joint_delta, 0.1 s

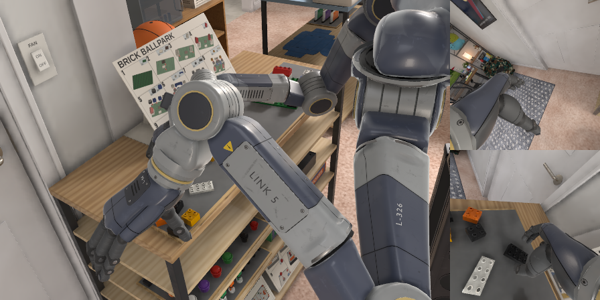R joints 7 33 -37 76 14 -66 10, 580 -35 62, 0 0 -100, 94 35 0, 57, tips 15 10 125, 24 82 125, 6 83 125, -10 40 66, -22 39 60. L joints 85 71 -61 119 53 -102 49, 402 412 296, 0 0 -100, -82 -57 0, 96, tips 15 12 123, 21 -106 124, 4 -106 125, -13 -107 122, -28 -104 102. Torso joints 687. Base. Camera 144 747 755, 27 -75 -60, -96 -28 -9

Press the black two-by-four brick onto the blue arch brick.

R500496499487497515497490t500504500i500495500m500496500l500500500
